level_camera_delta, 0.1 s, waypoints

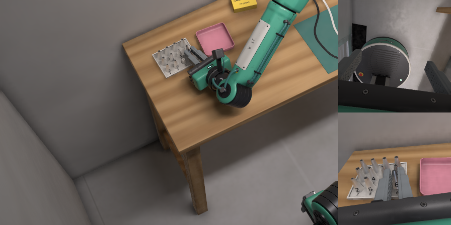R -70 1369 833, -54 28 79, 82 -1 57, 11. L 213 1257 291, 0 100 0, -43 0 90, 110. Camera 2186, -9 90 43, 100 10 0

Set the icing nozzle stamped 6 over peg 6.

R501507498499500499498 L500500500500500500500
